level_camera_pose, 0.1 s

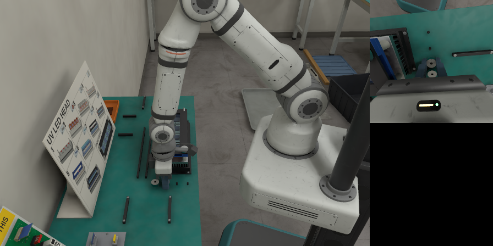R -67 786 705, 1 100 0, 1 0 -100, 23. Base. Camera 1600, 0 61 79, 100 1 0
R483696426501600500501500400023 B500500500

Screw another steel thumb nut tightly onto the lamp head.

R483694426501600500501500400000
